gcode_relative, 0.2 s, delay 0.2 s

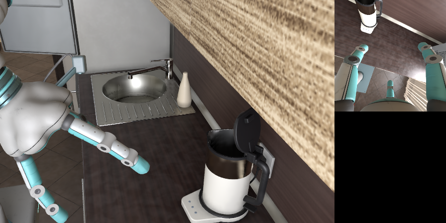R 362 -263 1327, 59 -2 -81, -12 -99 -6, 160, tips 0 -81 188, 82 48 184, -82 47 184. Camera 370 -689 1685, 22 83 -52, 97 -25 1

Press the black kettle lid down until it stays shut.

G91 G1 X0.0 Y0.0 Z0.0 A0.0 B0.0 C0.0 S36.4
M100 (thumb) 0.0 5.2 -3.4
M100 (index) -3.9 -2.0 -0.4
M100 (middle) 3.4 -2.0 -0.3
